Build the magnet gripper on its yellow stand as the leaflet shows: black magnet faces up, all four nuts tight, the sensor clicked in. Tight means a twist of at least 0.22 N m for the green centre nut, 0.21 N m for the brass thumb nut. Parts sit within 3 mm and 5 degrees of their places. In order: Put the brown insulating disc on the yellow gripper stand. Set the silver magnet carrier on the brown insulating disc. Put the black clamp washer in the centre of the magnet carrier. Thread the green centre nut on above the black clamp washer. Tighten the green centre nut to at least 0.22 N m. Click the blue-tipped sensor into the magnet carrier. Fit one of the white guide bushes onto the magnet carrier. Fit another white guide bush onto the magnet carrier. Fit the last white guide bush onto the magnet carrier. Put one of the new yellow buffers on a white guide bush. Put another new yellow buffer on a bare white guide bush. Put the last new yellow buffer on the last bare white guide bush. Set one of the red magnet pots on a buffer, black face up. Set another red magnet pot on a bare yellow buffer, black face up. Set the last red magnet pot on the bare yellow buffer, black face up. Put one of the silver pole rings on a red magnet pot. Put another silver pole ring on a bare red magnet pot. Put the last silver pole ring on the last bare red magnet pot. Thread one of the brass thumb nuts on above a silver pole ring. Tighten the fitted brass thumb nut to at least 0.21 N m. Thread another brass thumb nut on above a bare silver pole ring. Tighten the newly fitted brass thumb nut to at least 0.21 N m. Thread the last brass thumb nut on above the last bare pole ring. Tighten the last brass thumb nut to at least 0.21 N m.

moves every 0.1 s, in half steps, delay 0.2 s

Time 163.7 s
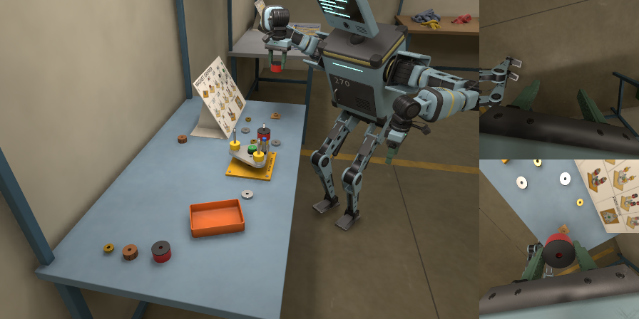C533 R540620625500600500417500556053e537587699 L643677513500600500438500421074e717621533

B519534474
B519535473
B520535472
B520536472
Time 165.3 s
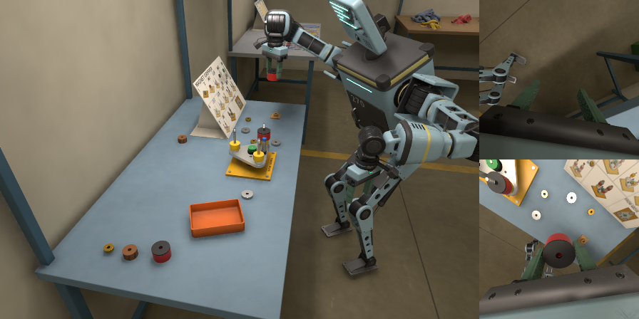C533 R534620598500600500441500581053e555587669 L592677457500600500415500447074e671621454

B523541469
B523541468
B523540468
B523540468
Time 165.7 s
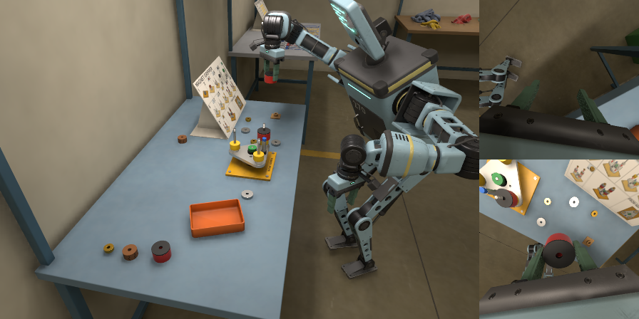C533 R530620590500600500449500586053e558587660 L575677445500600500411500455074e653621434

B522540469
B522540469
B522540469
B522540469
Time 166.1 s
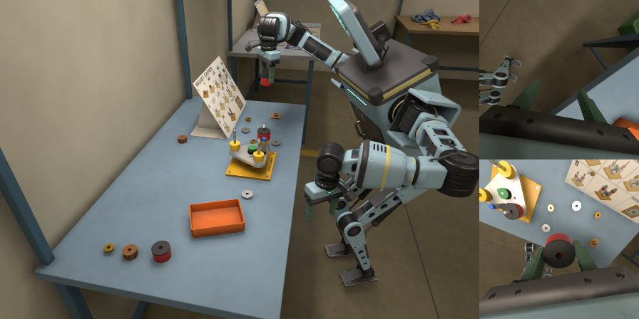C533 R525620583500600500459500591053e561587647 L554677433500600500406500465074e628621412

B522540469
B522539469
B522538470
B521538470
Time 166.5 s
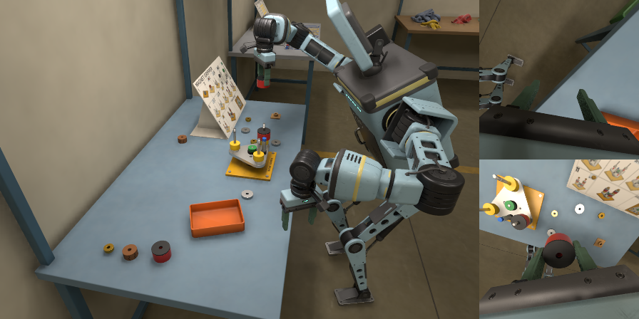C533 R521620578500600500467500594053e562587640 L538677426500600500404500473074e612621400

B521537471
B520536472
B520536472
B520536472
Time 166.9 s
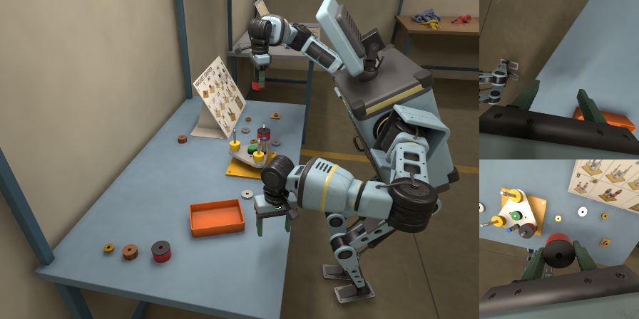C533 R516620572500600500475500597053e562587631 L519677420500600500402500482074e591621388

B520535473
B519534474
B518533474
B517532475
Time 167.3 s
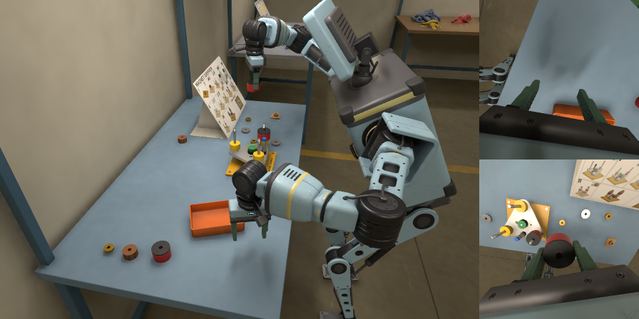C533 R510620567500600500483500599053e561587622 L501677415500600500401500490074e570621377

B517531476
B517530476
B516529477
B516528478
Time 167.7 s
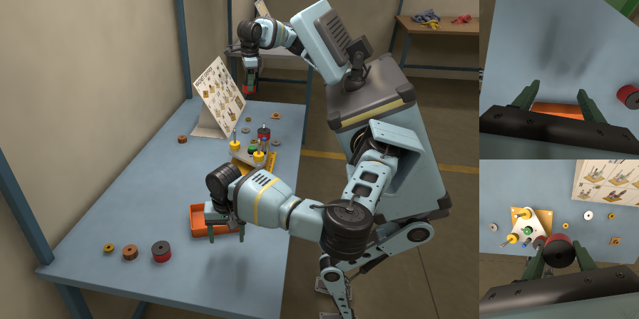C533 R505620563500600500492500600053e560587612 L483677412500600500400500498074e545621368

B515527479
B514527479
B513525481
B513524482
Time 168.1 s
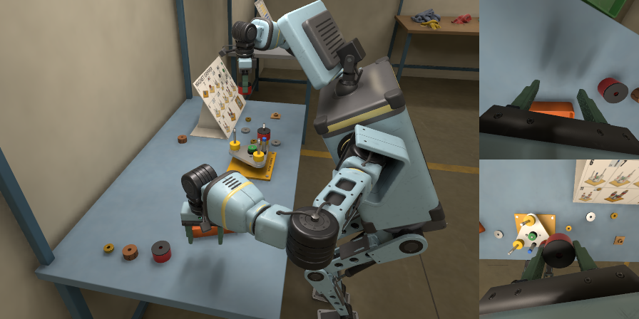C533 R501620560500600500498500600053e559587605 L468677411500600500400500505074e528621363

B513523482
B512522483
B511520484
B510519485
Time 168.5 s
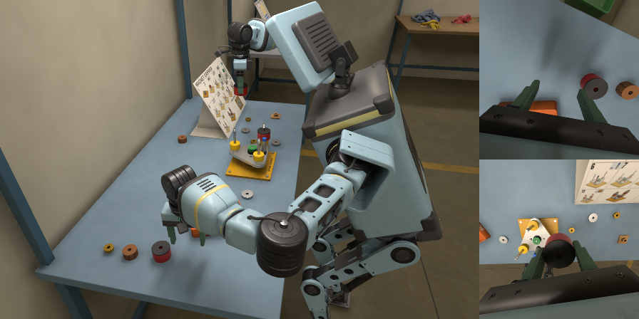C533 R497620558500600500504500600053e557587600 L456677411501600500401500510074e513621359

B510518486
B509516488
B508515489
B507514489
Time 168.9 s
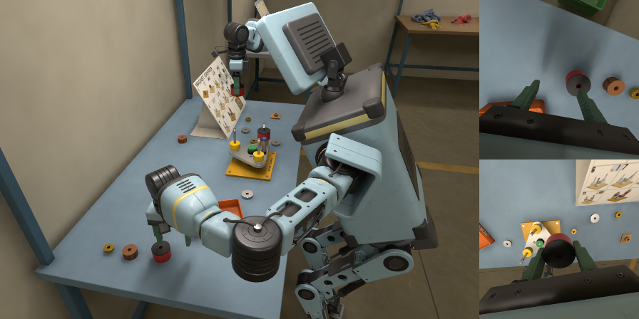C533 R493620556500600500508500600053e556587596 L447677411500600500401500515074e501621357

B506512490
B506511492
B505509493
B504508494
